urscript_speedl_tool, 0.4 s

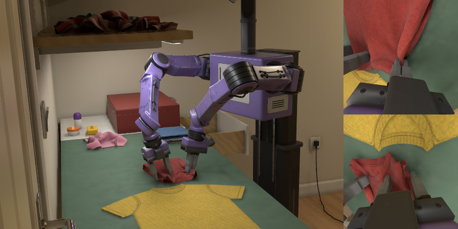R -58 590 1579, 21 97 10, -89 24 -40, 48. L 49 594 1628, -22 97 -10, 88 24 40, 7. Base. Camera 1398, -1 22 97, 100 4 0

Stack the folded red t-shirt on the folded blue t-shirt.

speedl(in_tool([-0.003, 0.021, -0.009, -0.04, 0.00, -0.01]), a=5) # right
rq_move(124) # right
speedl(in_tool([0.000, 0.000, 0.000, 0.00, 0.00, 0.00]), a=5) # left
rq_move(237) # left
set_base([0.000, 0.000, 0.000])
